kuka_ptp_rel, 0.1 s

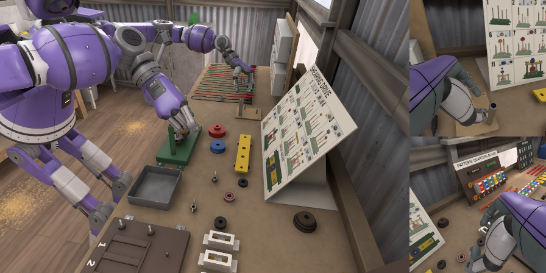R joints 143 54 -107 117 -125 85 -41, 584 -229 239, 50 26 -82, 46 -89 0, 25, tips 16 19 106, 16 74 108, 6 44 74, -10 40 66. L joints 111 53 -90 65 117 -40 11, 673 267 114, 1 -58 -82, -100 -2 0, 14, tips 15 -26 124, 16 -67 125, 6 -44 74, -10 -40 66. Torso joints 403. Base. Camera 694 -679 529, -16 80 -58, 98 19 0

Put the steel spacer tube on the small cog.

R: GRIP(25.0)
L: PTP_REL {A1 -0.35, A2 -0.28, A3 -0.21, A4 0.47, A5 -0.53, A6 0.80, A7 0.70}
L: GRIP(13.4)
